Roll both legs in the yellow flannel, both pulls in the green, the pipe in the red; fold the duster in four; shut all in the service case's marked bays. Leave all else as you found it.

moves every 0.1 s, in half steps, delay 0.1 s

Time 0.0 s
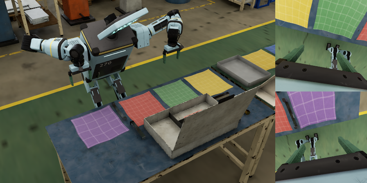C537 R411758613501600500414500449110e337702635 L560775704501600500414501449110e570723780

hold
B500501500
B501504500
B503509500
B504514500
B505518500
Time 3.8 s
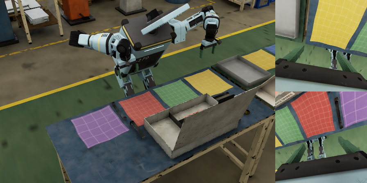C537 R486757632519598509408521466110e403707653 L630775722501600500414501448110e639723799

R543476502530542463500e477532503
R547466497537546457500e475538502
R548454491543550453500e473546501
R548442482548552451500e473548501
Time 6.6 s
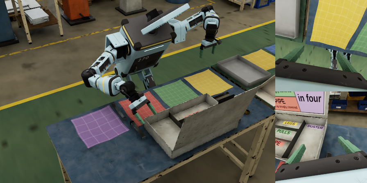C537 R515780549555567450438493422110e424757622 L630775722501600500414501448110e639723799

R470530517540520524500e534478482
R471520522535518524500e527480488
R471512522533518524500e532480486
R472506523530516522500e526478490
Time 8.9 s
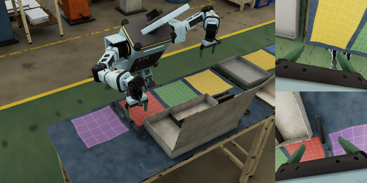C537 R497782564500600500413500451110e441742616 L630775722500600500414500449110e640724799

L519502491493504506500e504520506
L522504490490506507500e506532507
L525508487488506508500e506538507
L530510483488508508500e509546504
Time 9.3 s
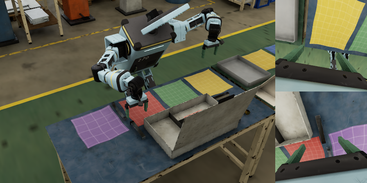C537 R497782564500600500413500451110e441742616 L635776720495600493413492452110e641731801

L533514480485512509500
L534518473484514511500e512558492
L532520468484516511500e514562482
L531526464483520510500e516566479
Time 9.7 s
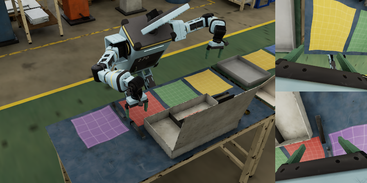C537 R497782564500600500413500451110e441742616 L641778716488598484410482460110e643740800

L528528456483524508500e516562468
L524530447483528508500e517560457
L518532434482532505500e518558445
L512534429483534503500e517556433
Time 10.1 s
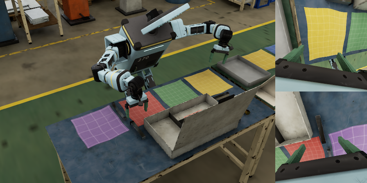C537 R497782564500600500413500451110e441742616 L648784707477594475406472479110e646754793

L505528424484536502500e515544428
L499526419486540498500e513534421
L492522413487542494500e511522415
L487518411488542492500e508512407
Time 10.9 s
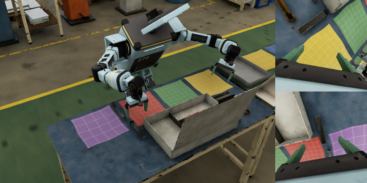C537 R497782564500600500413500451110e441742616 L646794671466591477412477542110e651764756

L484492438501540478500e489466421
L488488444503536477500e486462424
L490484449506534476500e482458431
L493478456506532476500e480458436
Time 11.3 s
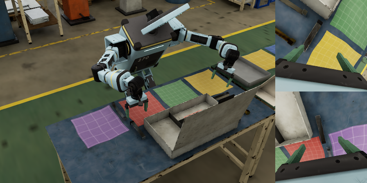C537 R497782564500600500413500451110e441742616 L643792657474596488427489567110e648757737

L497474462505528478500e480456447
L499474467504524480500e480460456
L501476474504520482500e483460464
L503478479503516484500e485468474
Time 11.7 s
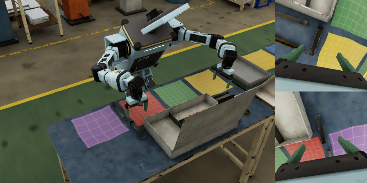C537 R497782564500600500413500451110e441742616 L642787648489599496442496582110e644748725

L503480484504512486500e486474478
L503484488502508490500
L502490495503506493500
L502496496
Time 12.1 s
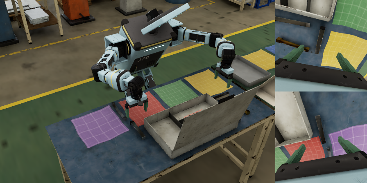C537 R497782564500600500413500451110e441742616 L642783644498600499450500587110e641742720

hold
L500500500
hold
hold
R501510498500500500491 L500510500498500499492
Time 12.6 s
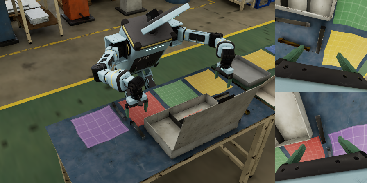C537 R497782564500600500413500451110e441742616 L642782644500600500452500587110e640741719

R502520496500500500470 L500522500498500499473
R501534494 L501538498
R500544491500502500465 L503552499500498500469
R500554491 L503560499
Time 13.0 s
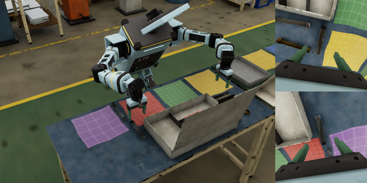C537 R497786563500600500413500451080e441744615 L642787644500600500451501587083e641744719

R501556492500500500482 L502562501500500500487
R501554494500500500500 L500558500e502518501
R501548494 L501550498e500516500
R501540498 L501540498
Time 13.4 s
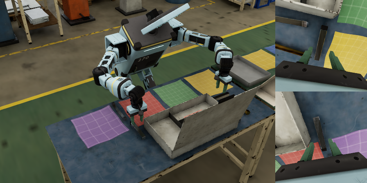C537 R497800562500600500412500452048e442750615 L643801644501600500451500587056e641750720

R500534500 L498536499499500502500
R500532500 L500534500
R500532500 L500532500
R500528500 L500528500
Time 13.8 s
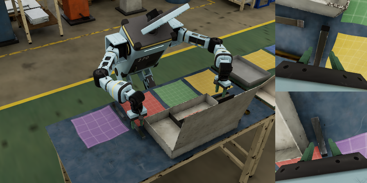C537 R497807561500600500412500452048e442753615 L643808643500600500451500587056e641754720

R500524500500500500497 L498524499500500500497
R500518500 L500518500500500500497
R500512500 L500512500
hold
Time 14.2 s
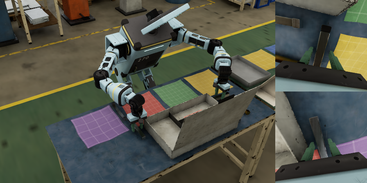C537 R497812561500600500412500452045e442755615 L643814643500600500451500587053e641756720

hold
hold
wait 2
R500500500500500500460 L500500500500500500460
R500500500500500500460 L500500500500500500460
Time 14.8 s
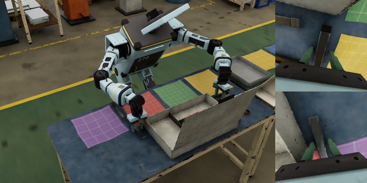C537 R497813561500600500412500452045e442755615 L643814643500600500451500587050e641757720

R500500500500500500460 L500500500500500500460
R500500500500500500469 L500500500500500500465
hold
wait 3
R500490500 L500492500
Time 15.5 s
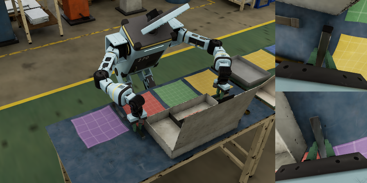C537 R497813561500600500412500452025e442755615 L643814643500600500451500587025e641757720

R498478499 L499482502
R497460501 L499468502
R495446502e494470499 L497458503
R495440502 L494452504
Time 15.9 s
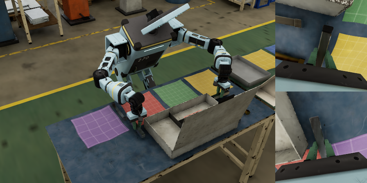C537 R496805561500600500412500452025e441752615 L642808644500600499451501587025e641754720

R494442504 L494452504e503472503
R496452505 L494456504
R496462505 L493464506
R498476510500496500500 L487474505
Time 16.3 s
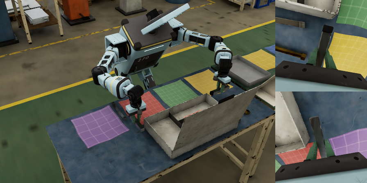C537 R495794562500600500412500452025e440747616 L641799645500600499451500587025e642749721

R501486513500492500500 L480480506
R502490521500486500500 L470482509
R504490526500480500500 L458484510
R508490532502474501500 L450486509
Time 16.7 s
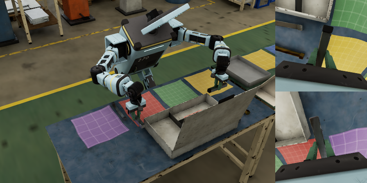C537 R496792566500600500416500445025e438747616 L636795646500600499451501587025e642748722

R510492537502468501500 L446488509
R511494540500466500500 L441488509
R511496540500464500500 L439490508
R513494541501462498500 L443494505e494492489
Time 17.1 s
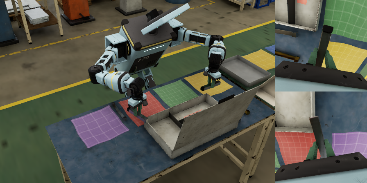C537 R498791574500600500432500427025e435747617 L623793648500600499451501587025e642748722

R514496541501464498500 L446496502
R514496541500466500500 L449498501
R515498540502468501500e497490501 L450498500
R516500538502468501500e500492500 L449502497
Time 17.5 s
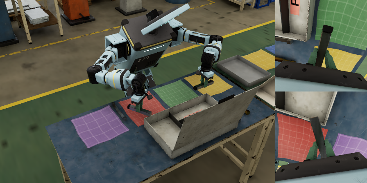C537 R501790583500600500455500411025e433747618 L612792648500600500451500587025e641747719

R516500538500468500500 L446502494500498500500
R516500542500468500500 L442502492
R520500544500466500500 L440502493
R524502545500464500500 L442504492
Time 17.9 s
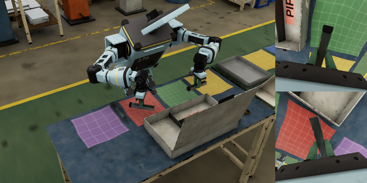C537 R504790592500600500478500403025e433746618 L599793647500600500450500587025e637747713

R525502548500464500500 L445504491e477496472
R526502549501464498500 L447502492500498500500e478494475
R526502549501464498500 L447502492e476498474
R525504548500466500500 L452504494e476502474
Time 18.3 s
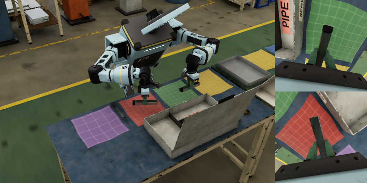C537 R511791603500600500509500400025e435747617 L586794644500600500449500586025e631747705

R525502546500466500500 L458502492e479500478
R524504544502466501500 L466504494
R523502541500470500500 L472502494500498500500
R521502538500472500500 L480500496
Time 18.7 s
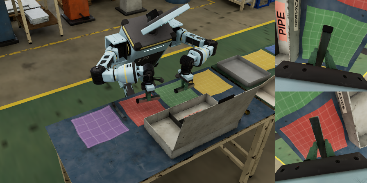C537 R516792613500600500533500406025e440747616 L578795643500600500449500586025e627747701

R519502532500474500500 L486500498
R516502527500480500500
R514502524500484500500
R510500517501488498500
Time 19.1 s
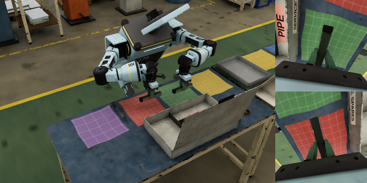C537 R520792619500600500548500413025e444748615 L576795642500600500448500586025e626748700

R506500511501492498500
hold
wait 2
B500501500
B500504500
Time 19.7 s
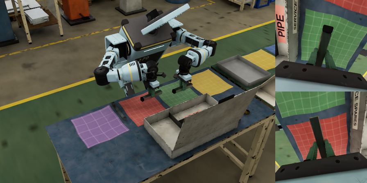C537 R521792621500600500552500414025e444748615 L576795643500600500449500586025e626748700

B500508500
B500513500
R502498501499500502500 B500517500
B500520500
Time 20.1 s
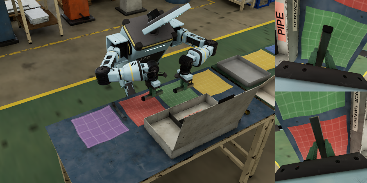C537 R524792623500600500551500414025e449748617 L580795645500600500448500586025e630748703

B500523501
B500527501
B500530500
B500532500
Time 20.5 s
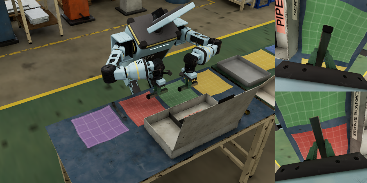C537 R532792627500600500552500414025e456748621 L587795649500600500448500586025e637748707

B499534500
B499536500
B500537501
B500537501
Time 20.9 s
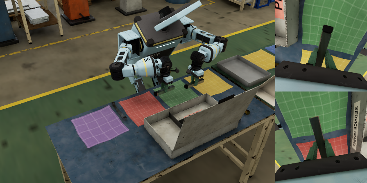C537 R545792635500600500552500414025e469748629 L600795657500600500448500586025e650748715

B500537500
B500537500
B500537501
B499535501
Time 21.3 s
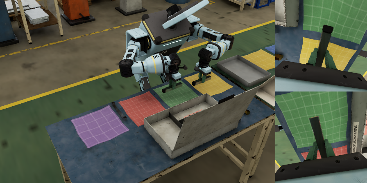C537 R559792644500600500552500414025e483748638 L614795666500600500448500586025e664748724

B499534500
B500532500
B500529500
B500525500
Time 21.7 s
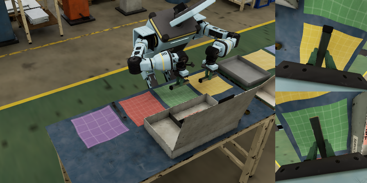C537 R573792653500600500552500415025e499748647 L629795675500600500448500585025e679748734

B500522500
B500519501
B500516501
B500511500
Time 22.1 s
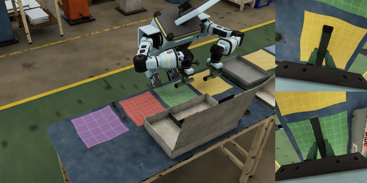C537 R582792658500600500552500415025e506748652 L637795680500600500448500585025e687748738

B500507500
hold
hold
hold
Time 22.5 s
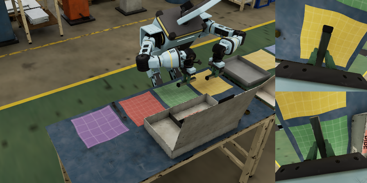C537 R584792659500600500552500415025e508748653 L639795681500600500448500585025e688748739

L498506499
L499514497
L497526497
L496534494
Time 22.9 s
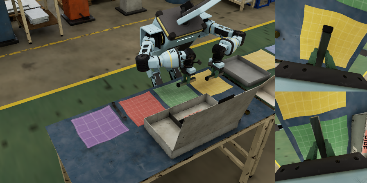C537 R584792659500600500552500415025e508748653 L639796681500600500448500585025e688748739

L496540494
L496540494
L495538496
L497532497
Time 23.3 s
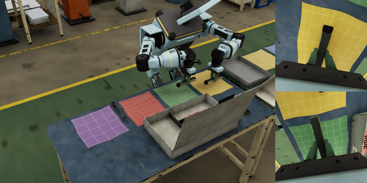C537 R584792659500600500552500415025e508748653 L638805680500600500448500585025e687753738

L499526497
L498520499
L498518499
L500516500
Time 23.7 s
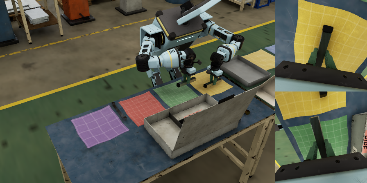C537 R584792659500600500552500415025e508748653 L638811679500600500448500585025e686757738

L500512500
L500506500
L500502500
hold
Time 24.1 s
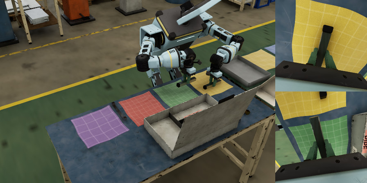C537 R584792659500600500552500415025e508748653 L638814679500600500448500585025e686758738

hold
hold
L499500502500500500519
hold
L500500500
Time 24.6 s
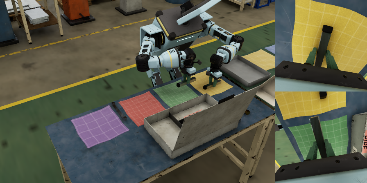C537 R584792659500600500552500415025e508748653 L638814679500600500448500585044e686758738

hold
hold
hold
L500492500
R502500501 L502482501
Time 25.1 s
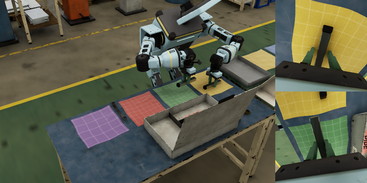C537 R584792659500600500552500415025e508748653 L638814679500600500448500585044e686758738

R505500504 L502470501e503476499
R506498507 L504462502
R506498507 L504462502
R508500506 L505466504
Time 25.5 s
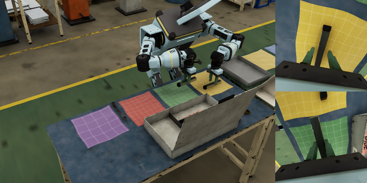C537 R585792660500600500552500415025e509748652 L638806679500600500448500585044e687753738

R510500507 L507474503
R511500509 L513478506500496500500
R511500509 L520482509500492500500
R515500511498500499500 L526482511500490500500
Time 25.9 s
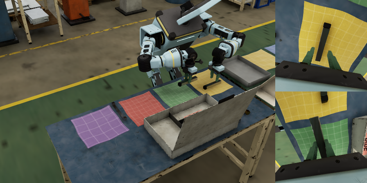C537 R587792662500600500552500415025e511748652 L641801681500600500445500584044e689751740

R518502514496500498500 L531482514500486500500
R523502517495500496500 L537482516500482500500
R527502518493500495500 L542484519502480501500
R530504520493500495500 L544484519502478501500
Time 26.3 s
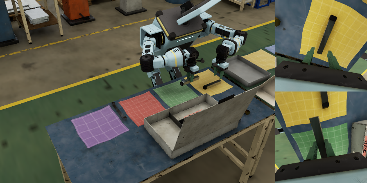C537 R592793665502600496552496415025e516748651 L649797684500600500435500576044e694750745

R532506521492500494500 L545486518500476500500
R533506524492500494500 L547486518500476500500e527488534
R533504524490500493500 L545488518500474500500
R536504523490500493500 L545490518500474500500
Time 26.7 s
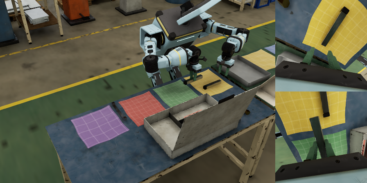C537 R598794670506599491552489415025e521749651 L658794688500600500424500565044e698748750

R538504523490500493500e543496502 L541492516500474500500
R536506523490500493500e540494503 L538494513500474500500
R534506522490500493500e536496503 L533496510500474500500
R532506521492500494500 L527496508501474498500
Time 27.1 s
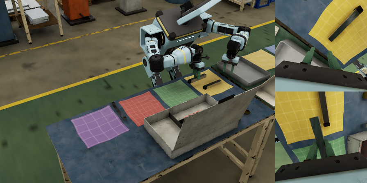C537 R606795675511598482551479416025e530749651 L666793691500600500412500548044e703747757

R531508518492500494500 L524500504501474498500
R530506516492500494500 L523500502500474500500
R528506515493500495500 L522500501500472500500
R527506514493500497500 L520500500500468500500
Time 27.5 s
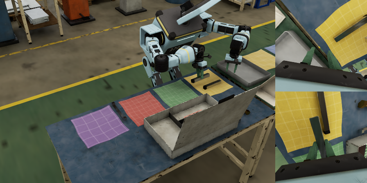C537 R614797679515596476550472418025e540749653 L672792692500600500404500527044e705747760

R528508515493500497500 L521500498500466500500
R528508515492500494500 L522500499500464500500
R528510515492500494500 L522500499498464499500
R528510515493500495500 L521500496498464499500
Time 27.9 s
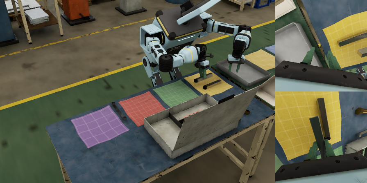C537 R620799682518594470548465420025e547750654 L677792692500600500400500500044e705748762

R529512513493500497500 L519500496500464500500e501494503
R529512513491500496500 L518500495500464500500
R527510514493500495500 L517500497500466500500
R523510512493500495500 L517500497500468500500
